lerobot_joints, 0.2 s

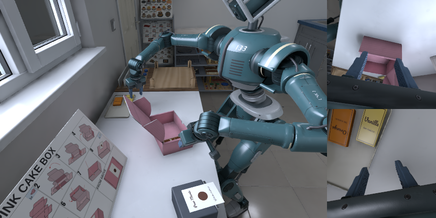R joints 89 54 -103 91 -102 81 -65, 503 -349 83, 5 -20 -98, -97 -25 0, 56. L joints 69 67 -78 110 -72 64 -56, 415 202 128, 0 -58 -82, 100 0 0, 57. Torso joints 343. Base. Camera 675 696 641, -26 -80 -54, -94 34 -4
{"right_j1.pos": 89.0, "right_j2.pos": 53.6, "right_j3.pos": -103.2, "right_j4.pos": 90.7, "right_j5.pos": -101.9, "right_j6.pos": 80.9, "right_j7.pos": -65.3, "right_grip.pos": 51, "left_j1.pos": 68.9, "left_j2.pos": 67.2, "left_j3.pos": -77.5, "left_j4.pos": 109.9, "left_j5.pos": -71.6, "left_j6.pos": 63.8, "left_j7.pos": -55.7, "left_grip.pos": 52, "t1.pos": 343.0, "forward.pos": 0.0, "left.pos": 0.0, "turn_left.pos": 0.0}

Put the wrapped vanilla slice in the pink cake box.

{"right_j1.pos": 87.0, "right_j2.pos": 51.1, "right_j3.pos": -101.9, "right_j4.pos": 76.1, "right_j5.pos": -99.2, "right_j6.pos": 82.2, "right_j7.pos": -56.8, "right_grip.pos": 51, "left_j1.pos": 68.9, "left_j2.pos": 67.2, "left_j3.pos": -77.5, "left_j4.pos": 109.9, "left_j5.pos": -71.6, "left_j6.pos": 63.8, "left_j7.pos": -55.7, "left_grip.pos": 52, "t1.pos": 343.0, "forward.pos": 0.1, "left.pos": -0.1, "turn_left.pos": 0.0}
